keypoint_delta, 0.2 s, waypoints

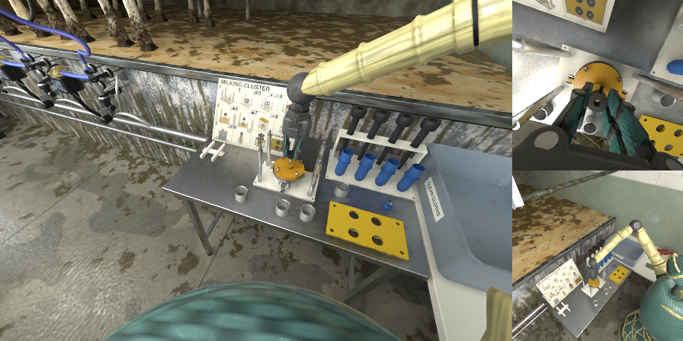R 131 464 552, 0 100 0, 94 0 -35, 27. Camera 623, 0 71 70, 100 0 0

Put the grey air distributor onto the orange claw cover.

R499502500509501496490501502
